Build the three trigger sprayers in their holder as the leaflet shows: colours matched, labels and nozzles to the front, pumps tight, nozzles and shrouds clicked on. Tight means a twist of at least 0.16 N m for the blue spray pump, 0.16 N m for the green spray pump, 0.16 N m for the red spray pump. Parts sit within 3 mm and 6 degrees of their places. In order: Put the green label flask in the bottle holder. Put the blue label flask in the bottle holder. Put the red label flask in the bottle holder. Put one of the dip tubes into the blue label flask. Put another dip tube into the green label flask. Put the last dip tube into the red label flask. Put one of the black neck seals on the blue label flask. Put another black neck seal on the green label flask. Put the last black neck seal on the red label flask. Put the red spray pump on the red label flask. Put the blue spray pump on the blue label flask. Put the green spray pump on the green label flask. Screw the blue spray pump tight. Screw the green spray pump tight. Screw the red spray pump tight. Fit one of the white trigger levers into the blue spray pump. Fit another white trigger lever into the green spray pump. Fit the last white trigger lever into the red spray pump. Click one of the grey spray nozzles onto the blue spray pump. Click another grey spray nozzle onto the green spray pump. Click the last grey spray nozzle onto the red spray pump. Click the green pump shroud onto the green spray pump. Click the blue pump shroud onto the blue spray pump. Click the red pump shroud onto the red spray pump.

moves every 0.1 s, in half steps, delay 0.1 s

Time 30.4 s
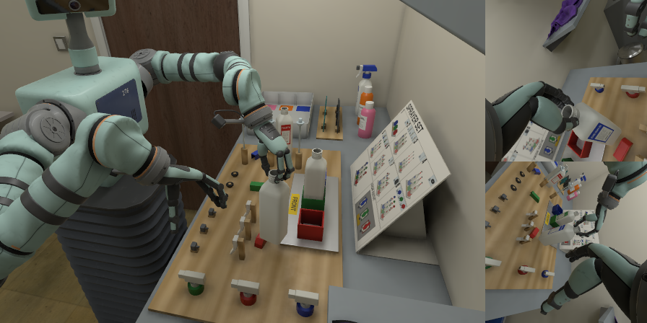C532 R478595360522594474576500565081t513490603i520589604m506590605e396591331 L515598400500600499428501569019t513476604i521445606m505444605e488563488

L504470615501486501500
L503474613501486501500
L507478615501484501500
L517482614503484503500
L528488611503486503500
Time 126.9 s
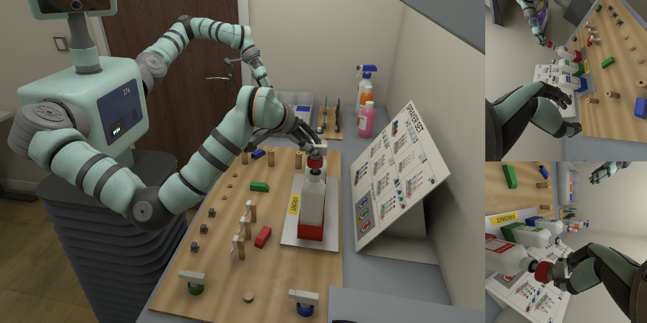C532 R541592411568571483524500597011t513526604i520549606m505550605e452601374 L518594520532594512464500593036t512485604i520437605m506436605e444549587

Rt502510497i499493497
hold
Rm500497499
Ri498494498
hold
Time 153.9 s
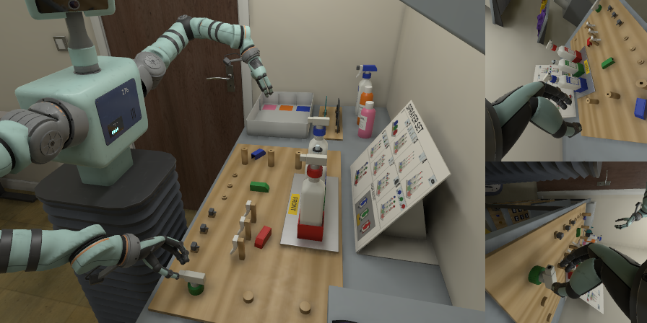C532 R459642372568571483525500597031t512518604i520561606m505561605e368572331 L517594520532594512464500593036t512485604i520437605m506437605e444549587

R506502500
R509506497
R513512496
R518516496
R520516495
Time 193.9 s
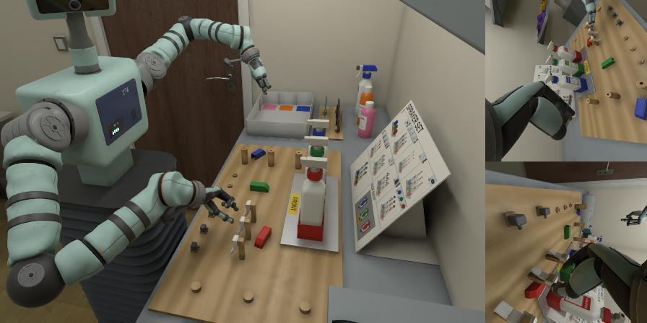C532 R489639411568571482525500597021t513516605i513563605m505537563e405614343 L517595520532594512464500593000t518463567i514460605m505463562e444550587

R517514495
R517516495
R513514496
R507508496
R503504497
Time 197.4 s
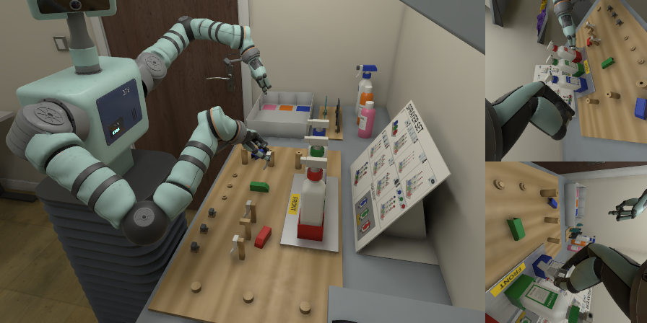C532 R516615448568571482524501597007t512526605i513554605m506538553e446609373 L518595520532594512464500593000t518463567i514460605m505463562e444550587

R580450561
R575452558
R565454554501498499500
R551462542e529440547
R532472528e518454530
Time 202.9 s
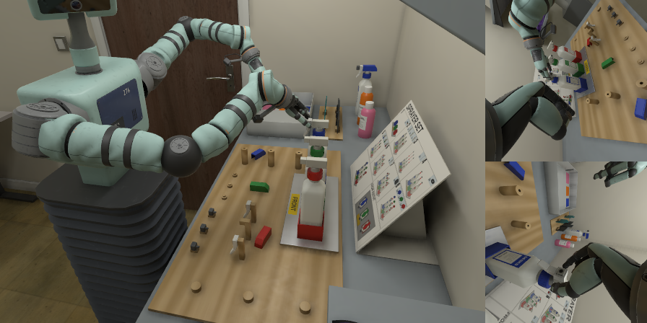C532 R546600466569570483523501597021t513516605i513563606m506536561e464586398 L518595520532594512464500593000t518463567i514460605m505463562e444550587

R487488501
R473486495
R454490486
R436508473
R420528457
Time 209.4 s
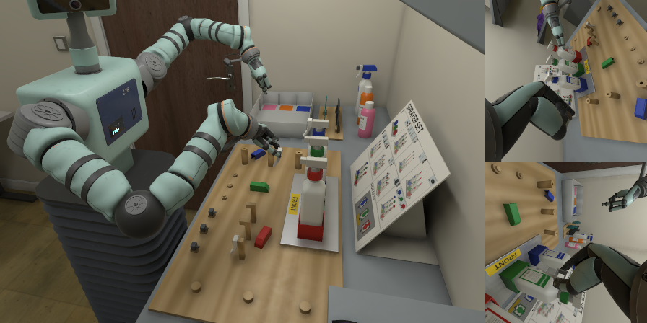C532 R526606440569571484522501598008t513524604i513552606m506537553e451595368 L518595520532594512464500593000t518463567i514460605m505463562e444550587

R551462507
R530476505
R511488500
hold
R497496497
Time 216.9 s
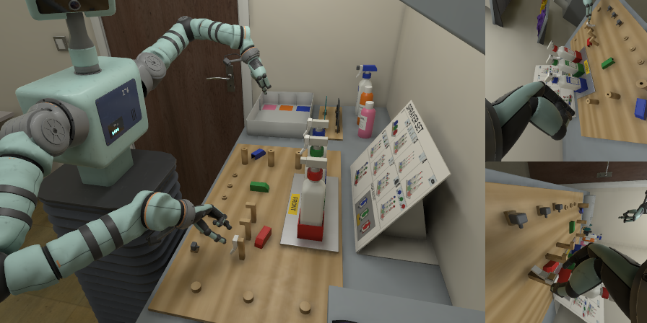C532 R485639394569571483524500597021t513516605i513563606m505537562e393602335 L517594520532594512464500593000t518463567i514460605m505463562e444550587

R518518496499500501500
R517516495
R511512497
R507506499
hold
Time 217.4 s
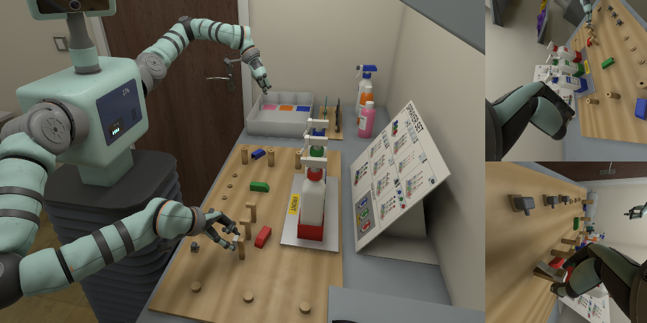C532 R490644393568571483524501597021t513516605i513563606m505537562e396605336 L518595520532594512464500593000t518463567i514460605m505463562e444550587

hold
hold
R497498500t500506500i500493500
hold
Rt500506499i500492499
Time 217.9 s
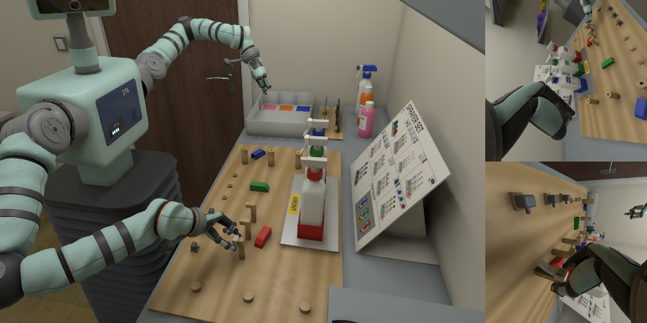C532 R490644393568571482524501597017t513519605i513560606m505537562e397605336 L517595520532594512464500593000t518463567i514460605m505463562e444550587

Rt500505499i500492499
Rt500504500
Rt500503500i500499500
Rt500499500i500498499
Rt500503499i501493498m500500499
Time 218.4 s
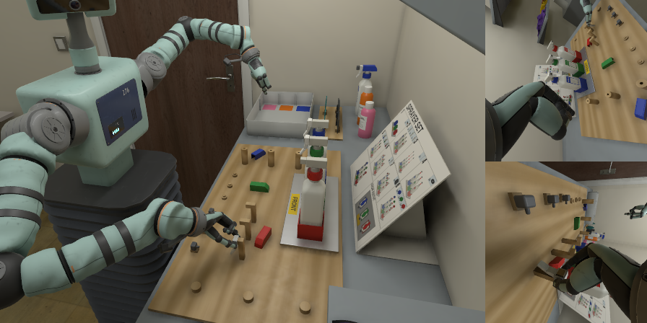C532 R490644393568571482524501597009t513524605i513554606m505537562e397605336 L517595520532594512464500593000t518463567i514460605m505463562e444550587

Rt500506498i501489497m500500497
hold
R496496498t500506498m500500497
R492496500m500500497
R484498501
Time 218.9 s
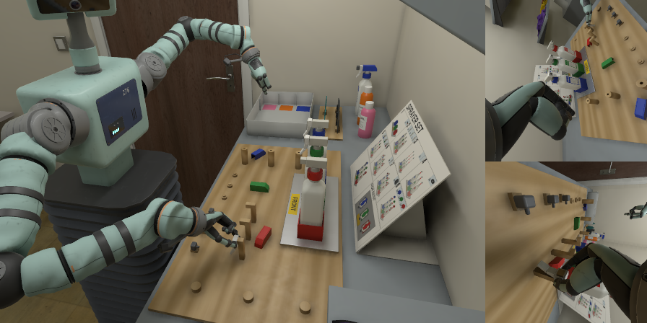C532 R490644393568571483524501597008t513525604i513553605m505537559e396605336 L518595520532594512464500593000t518463567i514460605m505463562e444550587

R476498504m500500497
R473490509
R476476518
R492458530t501507499i501492498m500500498
R517440539
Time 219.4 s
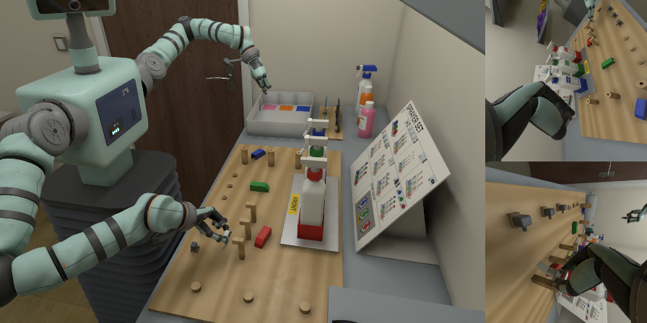C532 R484641396568571482524501597008t513524604i513552605m505537556e393605336 L517594520532594512464500593000t518463567i514460605m505463562e444550587

R541428541
R563422540500498500500t501508498m500501498
R575422536e598482522
R581426530
R586428526
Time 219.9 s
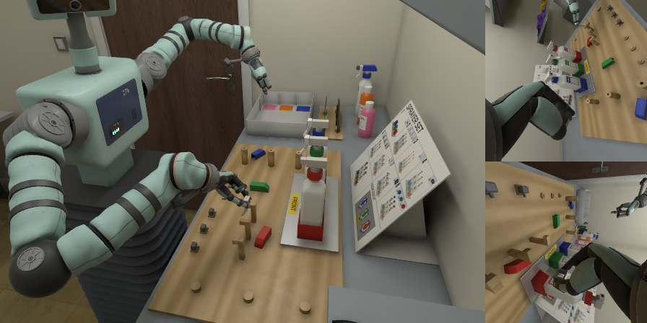C532 R500621406568571483523501597009t513524604i513552605m505538553e414602339 L518595520532594512464500593000t518463567i514460605m505463562e445550587

R587430525501498499500
R583432523
R574438523
R559450518
R538464511
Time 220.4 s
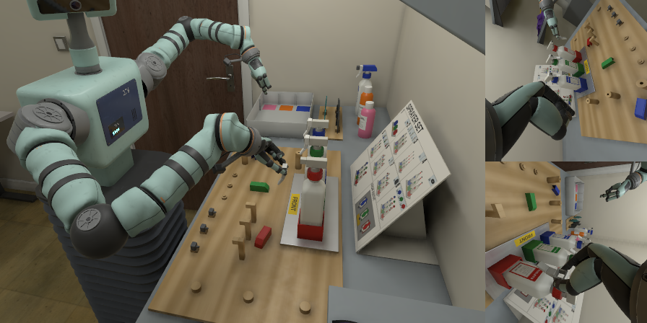C532 R523604413568572484522501597009t513524604i513552605m505538553e437592349 L518595520532594512464500593000t518463567i514460605m505463562e444550587

R518478508
R504490502
hold
hold
hold
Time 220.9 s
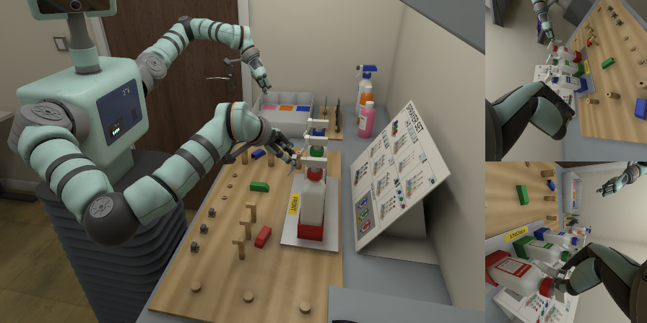C532 R528601415568571484522501597009t513524604i513552605m505538553e442589353 L517594520532594512464500593000t518463567i514460605m505463562e444550587

hold
R500496497
R502496496
R504494496501500501500
R507494496501502504500
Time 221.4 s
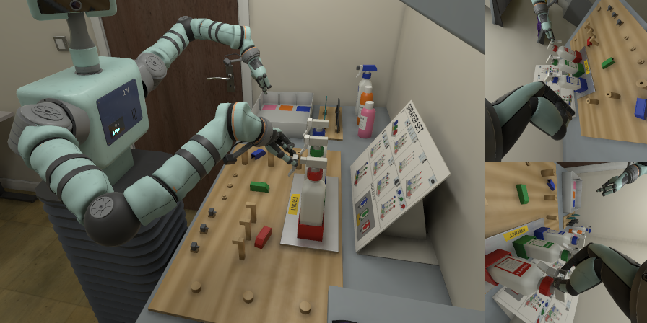C532 R529600414568571484522500597009t513524604i513552605m505538553e443588353 L517595520532594512464500593000t518463567i514460605m505463562e444550587

R509496495
R510496496
R513496496501500501500
R514494495
R516494493500500503500
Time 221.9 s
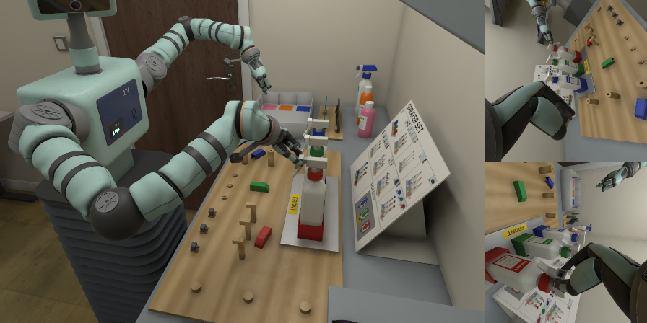C532 R533600413566573484523500597009t513524604i513552605m505538553e445587355 L518595520532594512464500593000t518463567i514460605m505463562e444550587

R514496495501500504500
R510496496
R504496496
R502496496500500500500
R500496497
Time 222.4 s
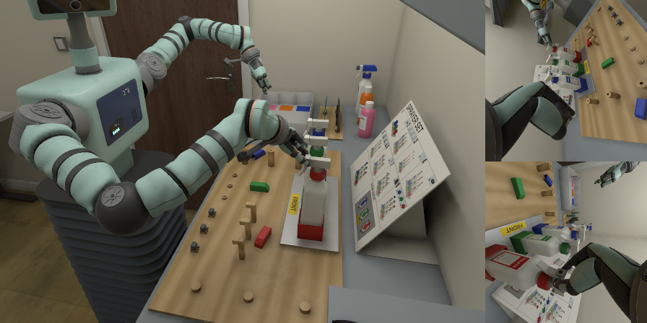C532 R535600413565575485523500597009t514524604i513552605m505538553e446586357 L517594520532594512464500593000t518463567i514460605m505463562e444550587

R493498498499500499500
R487500501499500496500
R484502501500500494500
R484500501500500494500
hold
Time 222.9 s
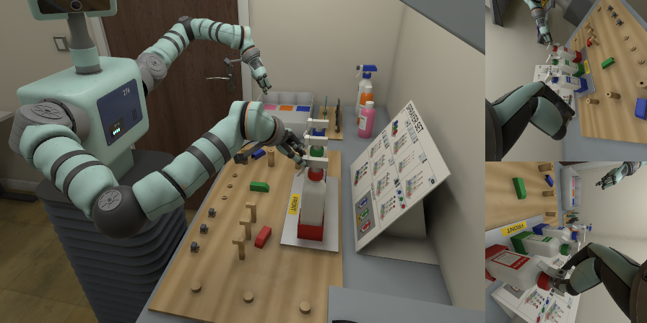C532 R534600413567573484523500597009t513524604i513552606m505538553e445587355 L518595520532594512464500593000t518463567i514460605m505463562e444550587

R494498500499500499500
hold
hold
hold
hold
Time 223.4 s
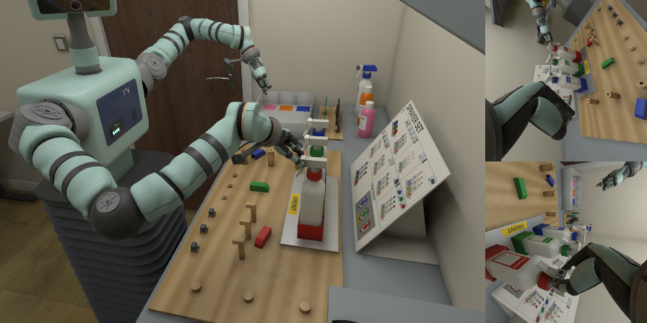C532 R533600413568572484523500597009t513524604i513552606m505538553e444588355 L518595520532594512464500593000t518463567i514460605m505463562e444550587

Rt499505499i501494498
Rt500502500i500498500
Rt500499500i500501500
Rt501499500i500501500
Rt501498500i500502500
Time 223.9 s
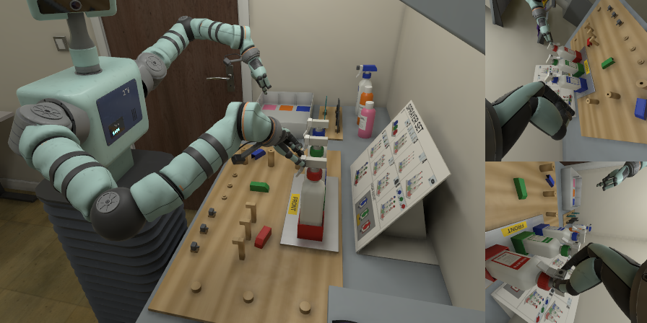C532 R533600413568572484523500597011t513523604i513553606m505538553e444588355 L517595520532594512464500593000t518463567i514460605m505463562e444550587

Rt500498500i500502500
Rt500495500i500507500m500500501
Rt500494500i500508500m500501503
Rt500496500m500499505
Rm500500505
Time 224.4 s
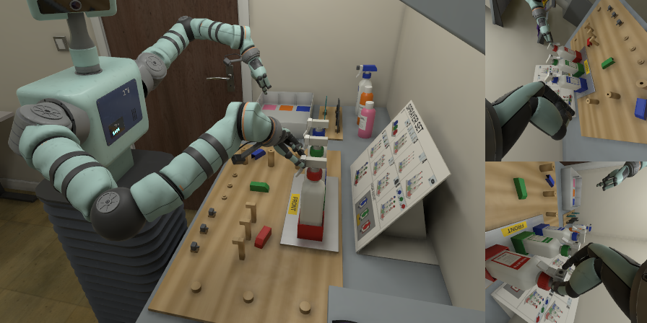C532 R533600413568572484523500597021t513517604i513562606m505538555e444588355 L518595520532594512464500593000t518463567i514460605m505463562e444550587

Rt499499500m500500505
Rm500499504
R496496498m500499503
R492490500
R483486502m500500501
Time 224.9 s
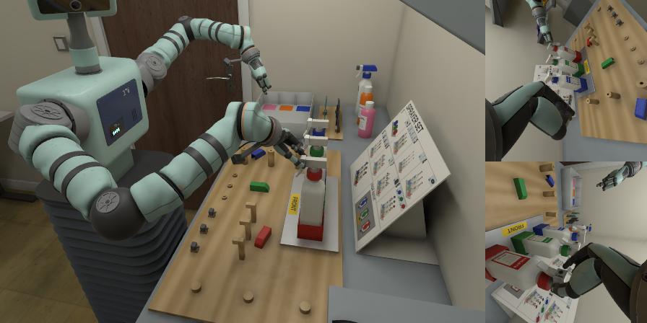C532 R532600413567572484523500597021t513516604i513563606m505537561e444587355 L518595520532594512464500593000t518463567i514460605m505463562e444550587

R464490509m500500501
R444498514
R425518519e469524479
R410540525
R405556527
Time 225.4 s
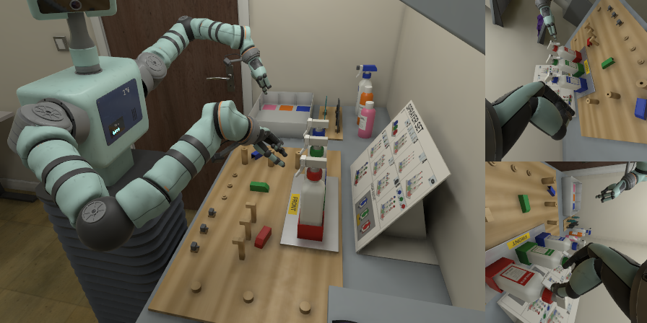C532 R519602417568572484523500597021t512516604i513563606m505537562e440589351 L518594520532594512464500593000t518463567i514460605m505463562e444550587

R403566529500500500500
R406572532
R409576529
R410578527500500500500
R412578529e440582515
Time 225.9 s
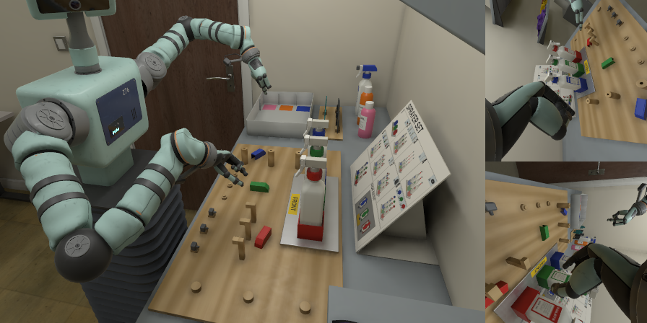C532 R493622426568571484523500597021t512516604i513563606m505537562e427604348 L518595520532594512464500593000t518463567i514460605m505463562e444550587

R412578529e432582521
R412576529500502500500e424574522
R417570526e424562522
R424562522500500500500
R444544517
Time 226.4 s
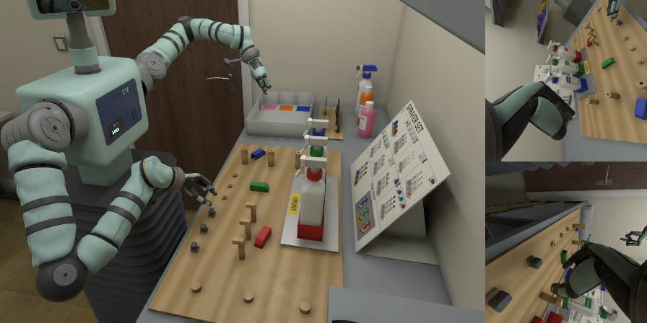C532 R470643433568571483524500597021t512516604i513563606m505537562e408625353 L517595520532594512464500593000t518463567i514460605m505463562e444550587

R466528510
R484512504500500500500
R494502500
hold
hold
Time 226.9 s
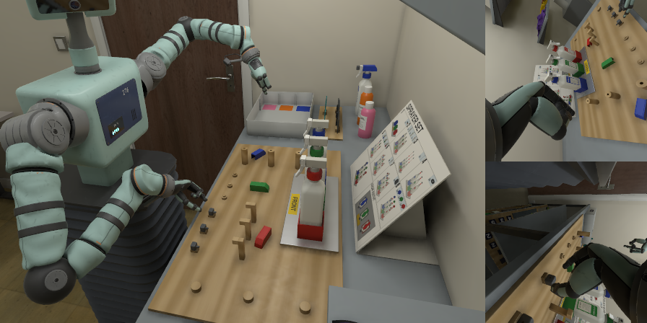C532 R464648436569571483524500597021t512516604i513563606m505537562e399630356 L518595520532594512464500593000t518463567i514460605m505463562e445550587

hold
R500500497t500502500i500496499
R506506497t501506499i501492498m500500499
R511512495t500502500i500497500m500500501
R514516495i500501500
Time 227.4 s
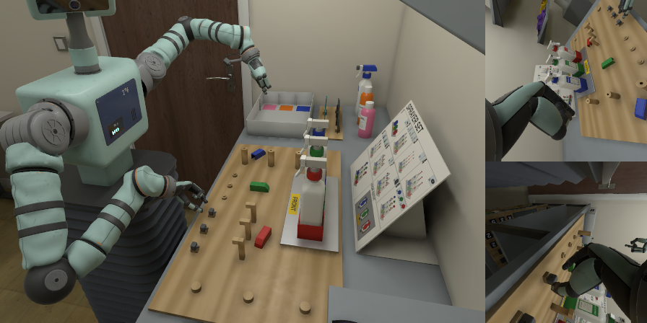C532 R465650435569571483524500597016t513519604i513558605m505537562e399629356 L517595520532594512464500593000t518463567i514460605m505463562e445550587

R517516495m500500501
R514514495
R510510496
R506506497
hold
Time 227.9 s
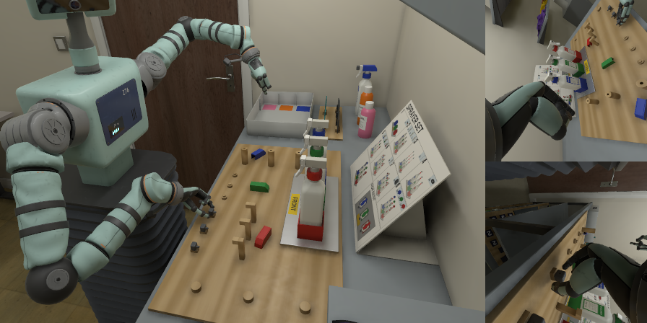C532 R469654434568571483524500597018t513518604i513560605m505537563e400629355 L517595520532594512464500593000t518463567i514460605m505463562e445550587

R499498499
hold
hold
Rt500505500i500496500
hold
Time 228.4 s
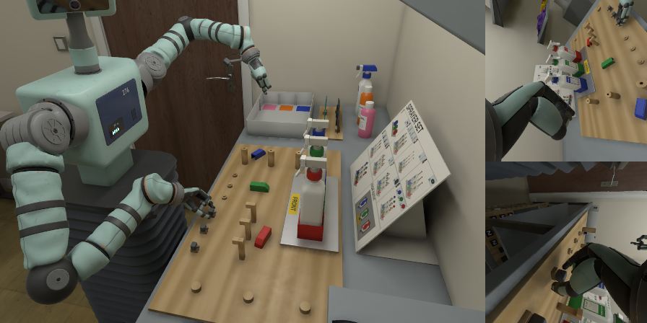C532 R470654434569571483524500597018t513518604i513560605m505537563e400629355 L517595520532594512464500593000t518463567i514460605m505463562e445550587

Rt500505500
Rt500504500i500496500
Rt500504500
Rt500504500i500496500
Rt500504500i500496500
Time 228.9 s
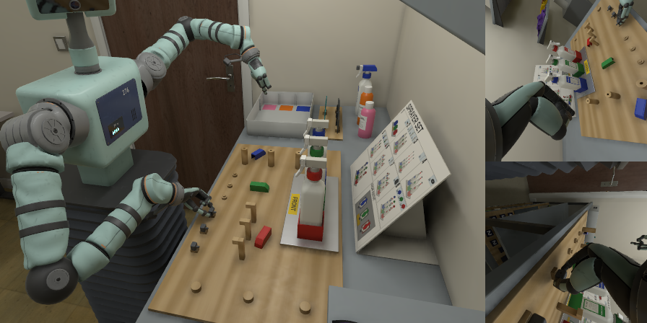C532 R470654434569571483524500597008t513525605i513555605m505537563e400629355 L517595520532594512464500593000t518463567i514460605m505463562e445550587

Rt500503499i500498499
Rt501509497i501491497m500500498
Rt501516494i502485494m500500497
R499496499t502518494i503483494
R499490499i503483494m500500497
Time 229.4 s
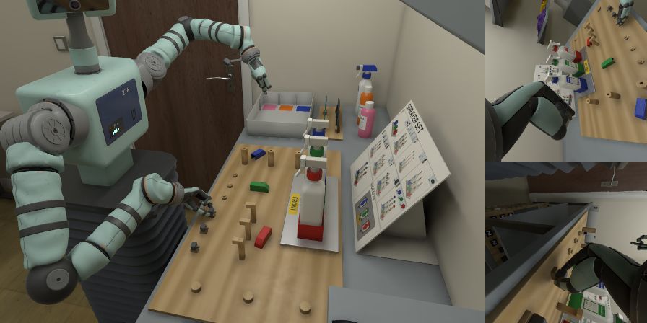C532 R470654434569571483524500597005t513528604i513553605m505537561e400629355 L517595520532594512464500593000t518463567i514460605m505463562e445550587

R504478502
R514464509m500500497
R531452518
R550440527
R567432533m500500498
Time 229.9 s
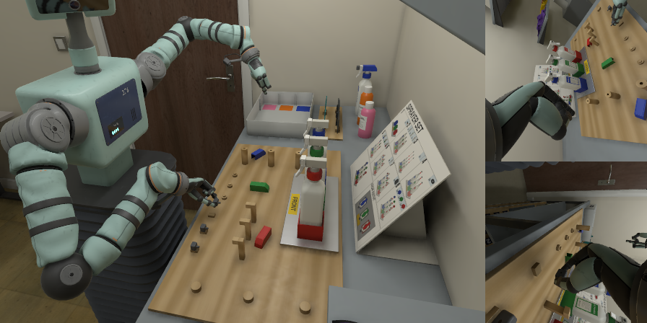C532 R475646437569571483524500597005t513528604i513553605m505537557e407628357 L517595520532594512464500593000t518463567i514460605m505463562e445550587

R574430537
R577430540
R578432542m500500498
R581436542501498499500
R581436542
